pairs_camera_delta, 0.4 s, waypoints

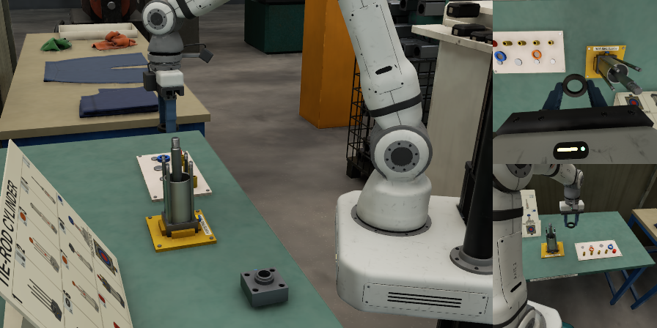R -170 -88 1157, -2 92 38, 38 36 -85, 45. Base. Camera 573, 1 -92 -39

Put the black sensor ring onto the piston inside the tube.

position x=+29 y=+3 z=-104 rotation rx=-0.4 ry=+3.9 rz=+1.4 grip=-6
